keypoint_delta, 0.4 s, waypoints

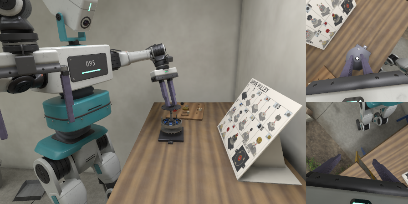R -275 172 419, 0 100 0, 82 0 57, 128. L 74 285 882, 19 94 -28, -83 0 -55, 28. Camera 1273, -1 30 95, 100 5 0

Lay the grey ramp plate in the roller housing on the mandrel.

R500500500 L500516500510501505492501496
